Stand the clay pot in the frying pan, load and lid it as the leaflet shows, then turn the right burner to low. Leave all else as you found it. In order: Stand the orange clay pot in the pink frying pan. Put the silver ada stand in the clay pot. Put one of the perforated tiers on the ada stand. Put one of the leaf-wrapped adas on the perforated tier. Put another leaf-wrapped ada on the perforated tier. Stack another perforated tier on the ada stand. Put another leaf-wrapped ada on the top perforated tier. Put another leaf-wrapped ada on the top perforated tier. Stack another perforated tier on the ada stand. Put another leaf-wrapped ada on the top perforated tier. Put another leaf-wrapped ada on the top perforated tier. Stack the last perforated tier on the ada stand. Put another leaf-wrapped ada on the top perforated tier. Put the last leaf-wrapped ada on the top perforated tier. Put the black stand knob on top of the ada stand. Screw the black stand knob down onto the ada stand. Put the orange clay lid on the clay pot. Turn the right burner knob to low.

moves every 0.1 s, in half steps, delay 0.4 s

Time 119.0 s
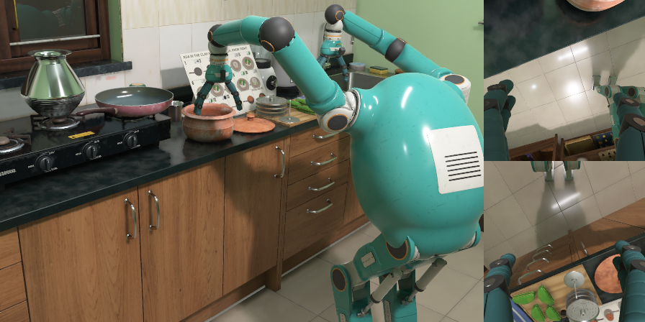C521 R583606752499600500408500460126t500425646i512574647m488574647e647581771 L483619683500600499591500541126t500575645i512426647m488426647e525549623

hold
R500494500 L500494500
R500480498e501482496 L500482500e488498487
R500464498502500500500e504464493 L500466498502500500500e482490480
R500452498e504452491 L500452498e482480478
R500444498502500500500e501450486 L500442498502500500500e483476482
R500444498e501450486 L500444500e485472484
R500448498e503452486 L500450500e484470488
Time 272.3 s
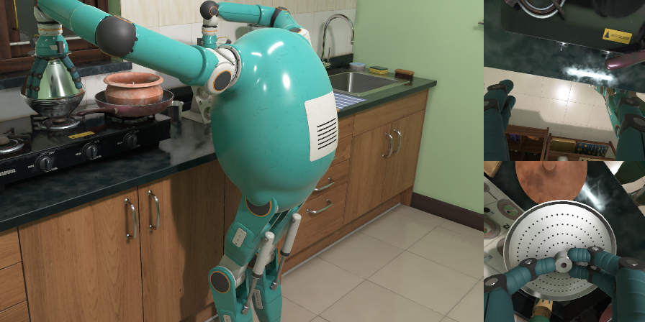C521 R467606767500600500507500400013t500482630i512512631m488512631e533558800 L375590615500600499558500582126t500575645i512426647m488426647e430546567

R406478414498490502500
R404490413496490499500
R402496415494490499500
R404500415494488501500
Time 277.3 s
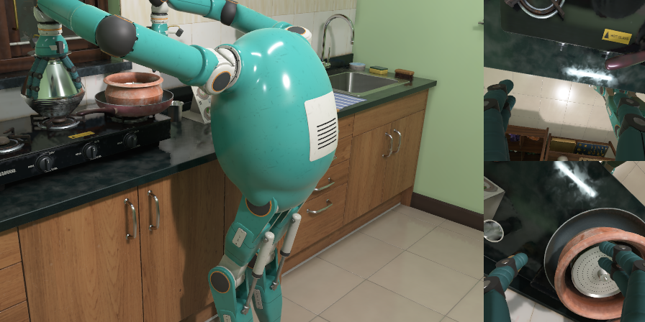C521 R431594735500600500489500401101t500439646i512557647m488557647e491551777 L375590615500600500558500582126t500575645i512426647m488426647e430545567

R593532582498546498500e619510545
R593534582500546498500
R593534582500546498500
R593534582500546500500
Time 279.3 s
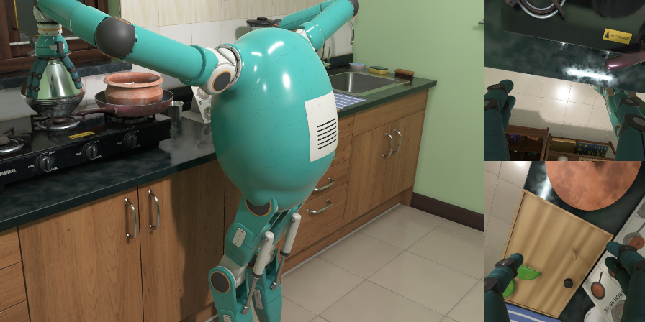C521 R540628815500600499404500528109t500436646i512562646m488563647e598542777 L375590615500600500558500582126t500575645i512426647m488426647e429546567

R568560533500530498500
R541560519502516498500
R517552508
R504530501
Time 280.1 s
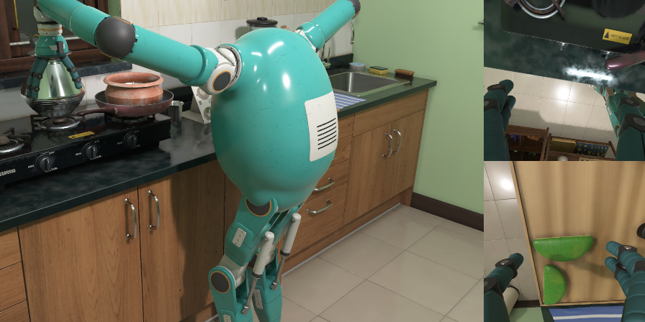C521 R574648831500600499428500569109t500436646i512562646m488563647e598543778 L375590615500600500558500582126t500575645i512426647m488426647e429546567

R500530500500498500500
R500534500502496500500
R500530502
R495518505
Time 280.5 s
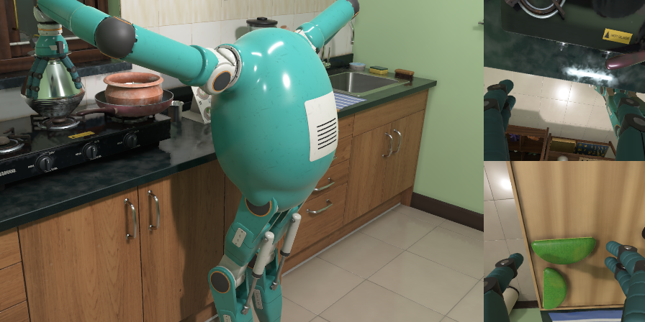C521 R574649831500600500428500569109t500436646i512562646m488563647e598544778 L375590615500600500558500582126t500575645i512426647m488426647e429546567

R489504512
R486500517
R486500515
R495504505
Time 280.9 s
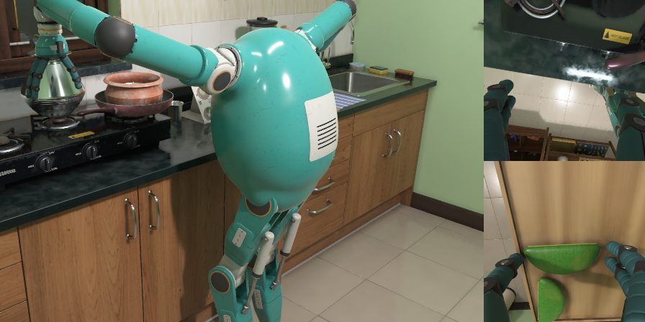C521 R574656831500600500427500568109t500436646i512562646m488563647e596546781 L375590615500600500558500582126t500575645i512426647m488426647e429546567

R503508495
R506508493
R502504498
hold
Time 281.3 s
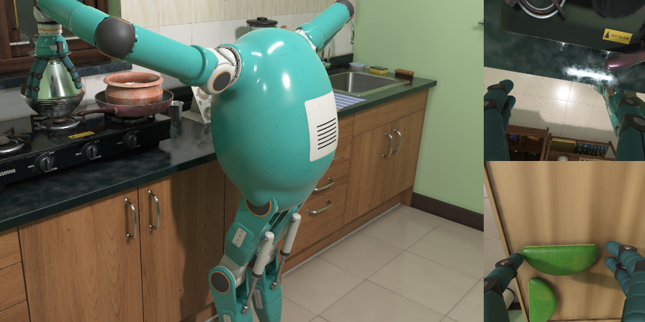C521 R571656834500600500427500568109t500436646i512562646m488563647e594548783 L375590615500600500558500582126t500575645i512426647m488426647e429546567

hold
R500502500498502500500t500506500i500495500m500496500
R502502502498504500500t500512500i500489500m500488500
Rt500505501i500497501m500497501
Rt500507501i500495501m500494501
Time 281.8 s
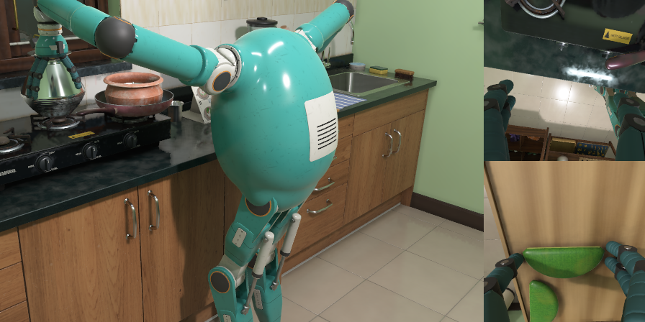C521 R572657834500600500427499568109t500436646i512562646m488563647e594548783 L375590615500600500558500582126t500575645i512426647m488426647e429546567

Rt500509501i500494501m500493501
Rm500493501
R500504500498502498500t500509500i500492501m500492501
R500498498t500509500i500492501m500491501
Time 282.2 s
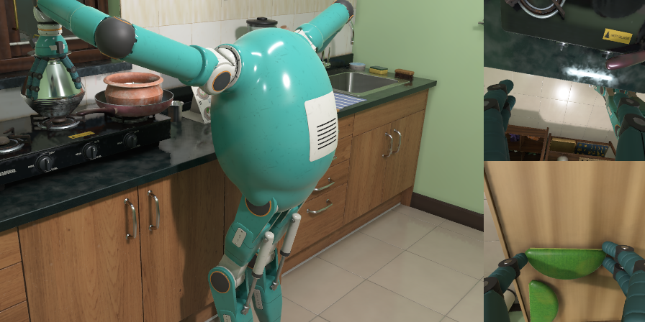C521 R572657834500600500428500569098t500443646i512557646m488558646e594548784 L375590615500600500558500582126t500575645i512426647m488426647e429546567

R502488498498502498500i500492501
R502460500m500490501
R496434499
R481420492e526478467
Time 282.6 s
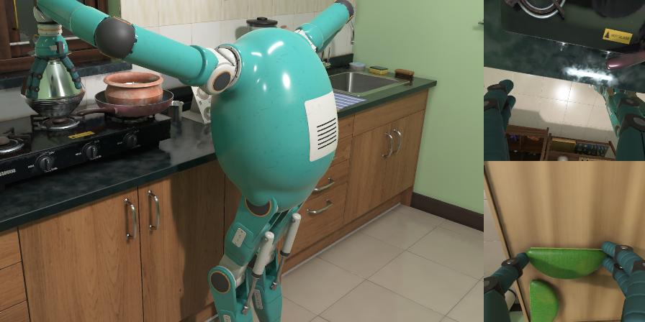C521 R572657834500600500428500570096t500444646i512556647m488558647e594548784 L375590615500600500558500582126t500575645i512426647m488426647e429546567

R462420479
R430434464
R406450451
R392460443
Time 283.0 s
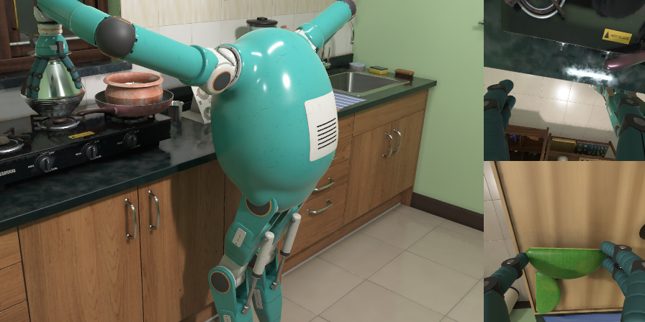C521 R572649834501600500429501570095t500444646i512555647m488558647e596545780 L375590615500600500558500582126t500575645i512426647m488426647e430546567

R390464441
R390466441
R392464441
R392464441
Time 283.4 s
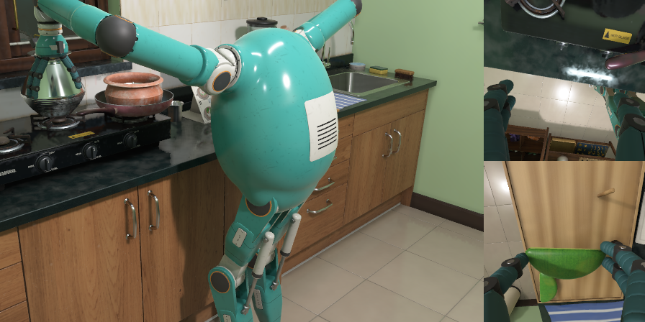C521 R558635826501600500429501570095t500444646i512555647m488558647e599542775 L375590615500600500558500582126t500575645i512426647m488426647e430546567

R390464441
R392464439500498500500
R395464436
R396464434
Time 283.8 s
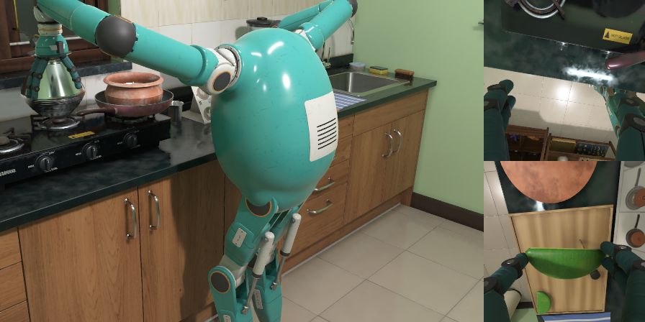C521 R534627814501600500429501570095t500444646i512555647m488558647e595543780 L375590615500600500558500582126t500575645i512426647m488426647e430546567

R396464432e408524547
R397464428e397518541
R399462427e388514533
R404466426e382512523
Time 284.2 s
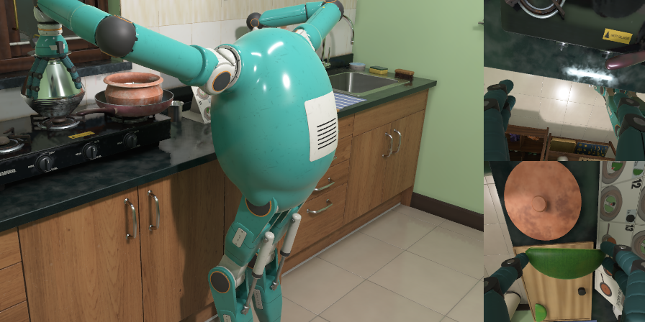C521 R511619800501600500428501570095t500444646i512555647m488558647e583549790 L375590615500600500558500582126t500575645i512426647m488426647e430546567

R404464424e379506512
R405462420e375498499
R405464418500498500500e375494489
R407466418e376490477
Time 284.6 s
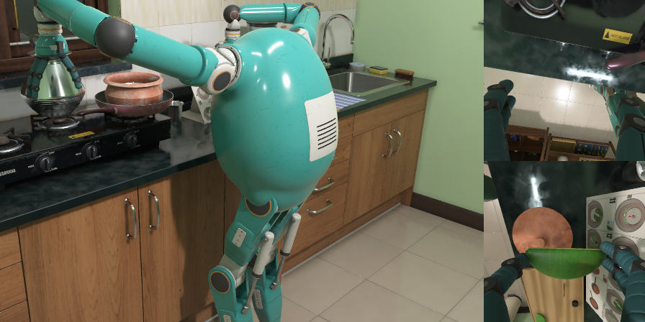C521 R489611785501600500428501570095t500444646i512555647m488558647e561554799 L375590615500600500558500582126t500575645i512426647m488426647e430546567

R407466420e381486466
R407464420
R405470418
R406478416502500498500
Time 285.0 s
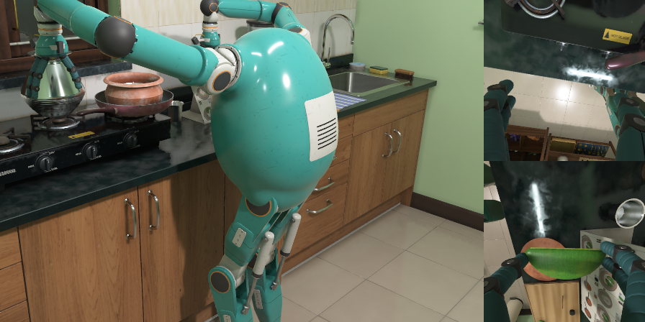C521 R468603768501600500428501570095t500444646i512555647m488558647e534554800 L375590615500600500558500582126t500575645i512426647m488426647e430546567

R404488415505500497500
R402494413507498497500
R402498413507498497500
R407500418505500495500e415490385
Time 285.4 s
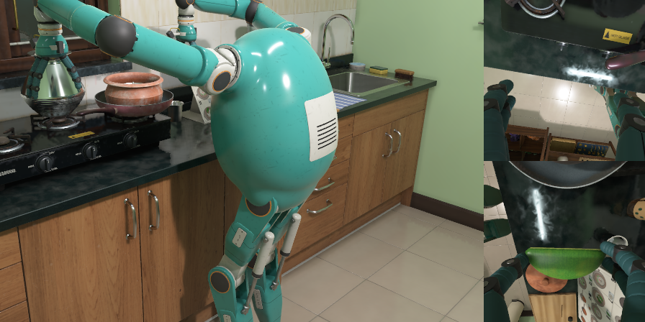C521 R448596750501600499428502569095t500444646i512555647m488558647e508551790 L375590615500600499558500582126t500575645i512426647m488426647e430546567

R414502426505500495500e430492380
R431500442
R452500459504498501500
R475502482
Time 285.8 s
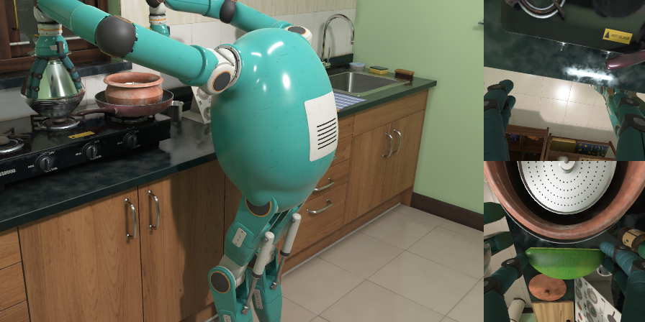C521 R426594731505600503428501569095t500444646i512555647m488558647e485549769 L375590615500600499558500582126t500575645i512426647m488426647e430546567

R493500496
hold
hold
R503516497
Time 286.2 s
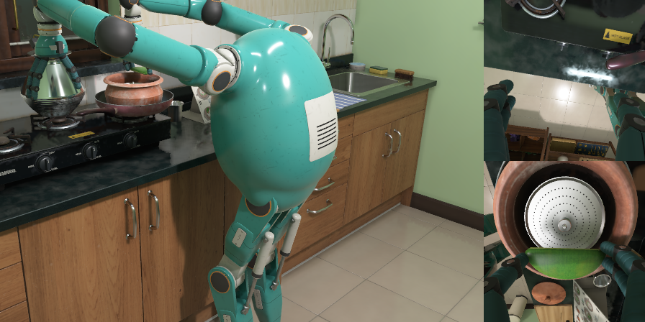C521 R412594718508599507427502569095t500444646i512555647m488558647e473548747 L375590615500600500558500582126t500575645i512426647m488426647e430546567

R505530495
R506536499
R504532501
R504530501
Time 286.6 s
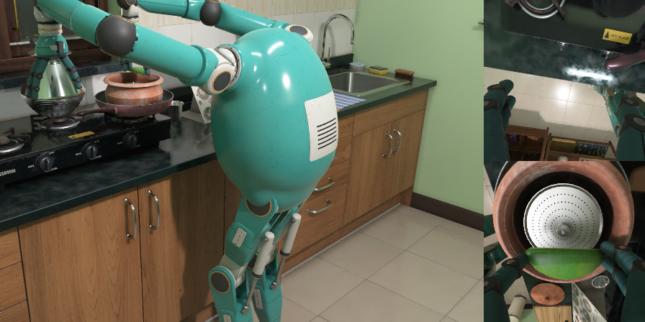C521 R411594718508599507427501569095t500444646i512555647m488558647e472548745 L375590615500600500558500582126t500575645i512426647m488426647e430546567

R502526500
R502516500
hold
hold
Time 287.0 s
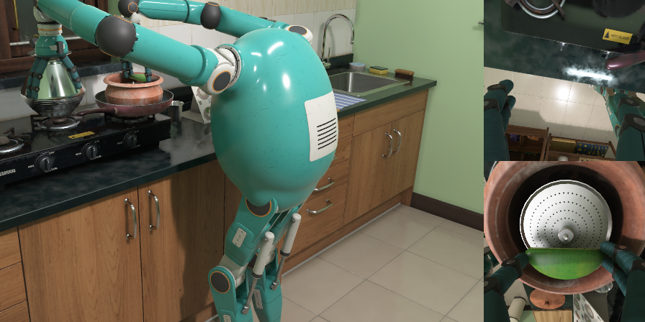C521 R412601717507599507427501569095t500444646i512555647m488558647e472552748 L375590615500600500558500582126t500575645i512426647m488426647e430546567

hold
R500500500500498500500t500505500i500497500m500496500
R498500502500496500500t500501500i500500501m500500501
R498500502500494500500t500499500i500502500m500502500
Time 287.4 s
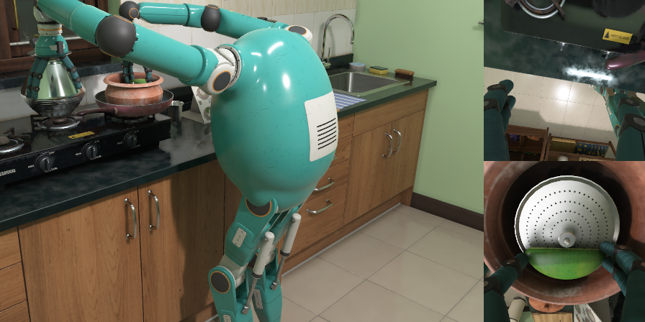C521 R412605717507599507427501569095t500444646i512555647m488558647e472554749 L375590615500600500558500582126t500575645i512426647m488426647e430545567

R498494498500494500500t500497500i500503500m500503500
R493470492497500503500t500496500i500503500m500503500
R492446492492506507500t500494500i500505500m500504500
R520444519490500510500m500502500e530468550
R560458552490490510500
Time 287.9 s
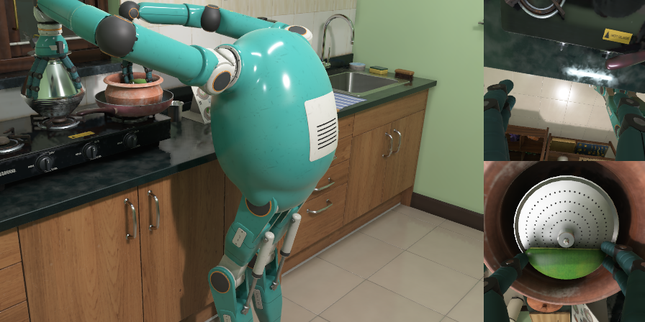C521 R412605718507599507425501567098t500443646i512556647m488559647e472554749 L375590615500600500558500582126t500575645i512426647m488426647e430545567

R585478578493482505500i500502499
R595496589498476502500
R597504589500476500500
R600506587500476498500e592508592
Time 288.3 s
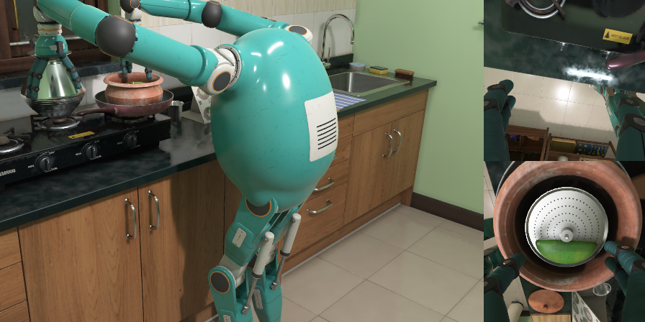C521 R412596718503600503425500567107t500438646i512561647m488563647e475550752 L375590615500600500558500582126t500575645i512426647m488426647e430546567

R600512587499476496500e599508581
R600518587498476498500
R598524587500476498500
R596530587500478498500
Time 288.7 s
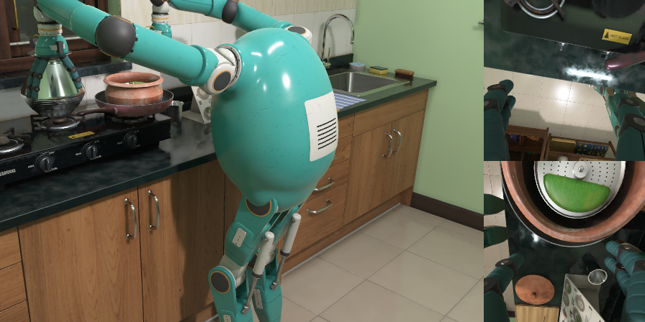C521 R432593735499600500416499554109t500436646i512562647m488563647e492550777 L375590615500600500558500582126t500575645i512426647m488426647e430546567

R594530584500478498500
R594532584500476498500
R596532585500476498500
R596530585498478498500e629500508
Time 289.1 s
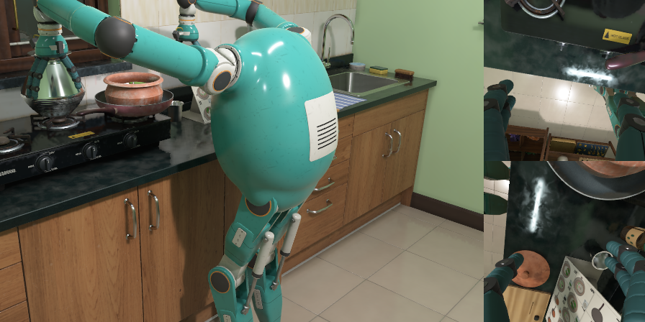C521 R453597754499600500408499539109t500436646i512562646m488563647e515553794 L375590615500600500558500582126t500575645i512426647m488426647e430546567

R597530581498478498500e628488493
R597532579500478500500
R600530575500476500500
R603530572500476498500
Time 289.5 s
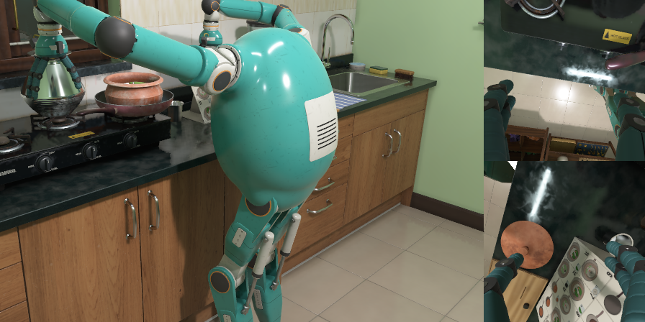C521 R474604772500600500402499522109t500436646i512562646m488563647e542557801 L375590615500600500558500582126t500575645i512426647m488426647e430546567

R605530570500476500500
R606530566500478500500
R609530563500478500500
R609530561500476500500
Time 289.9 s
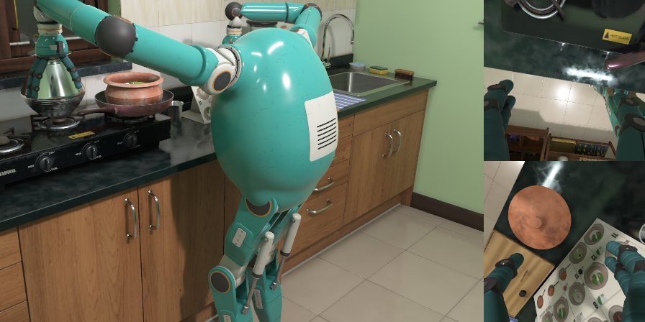C521 R495610790500600500400500505109t500436646i512562646m488563647e569554797 L375590615500600500558500582126t500575645i512426647m488426647e430546567

R612530557500476500500
R613530554500476500500e544476450
R613530556502476500500
R613530556502478500500
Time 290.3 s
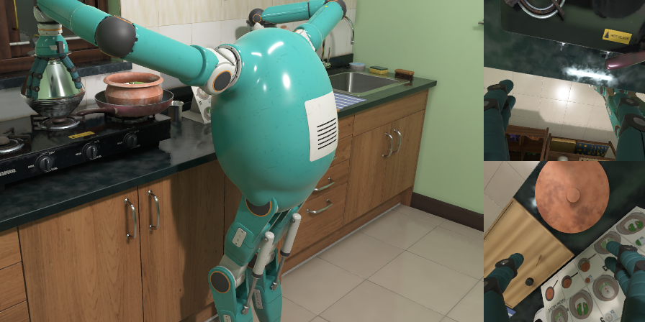C521 R518617804500600500401500488109t500436646i512562646m488563647e589546785 L375590615500600500558500582126t500575645i512426647m488426647e430546567

R615532554500478498500
R615532554500476498500
R615530554500476500500
R613530554502476500500
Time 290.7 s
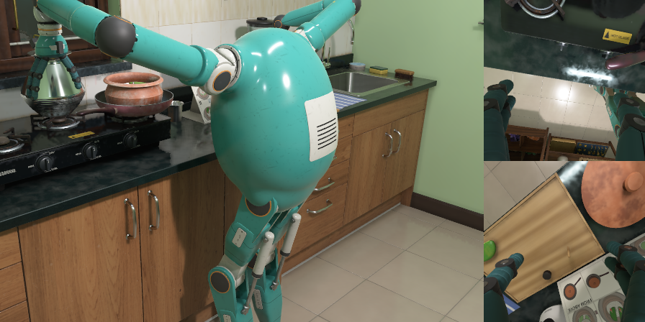C521 R543624816499600500404499471109t500436646i512562646m488563647e599540774 L375590615500600500558500582126t500575645i512426647m488426647e430546567

R613530554502476498500
R609532553500476498500
R594544545500480500500
R572558534502484500500
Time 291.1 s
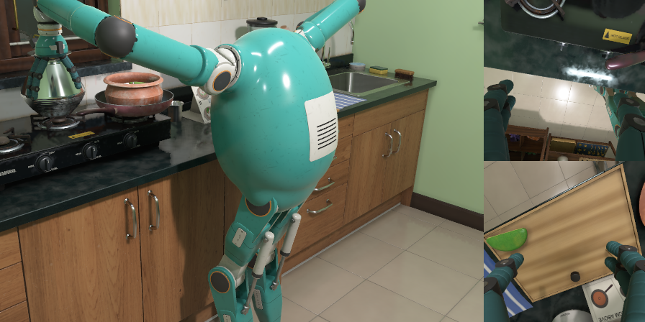C521 R568630828500600499410499455109t500436646i512562646m488563647e602539771 L375590615500600500558500582126t500575645i512426647m488426647e430546567

R542560522502490498500
R518552510
R504530501
R500510500
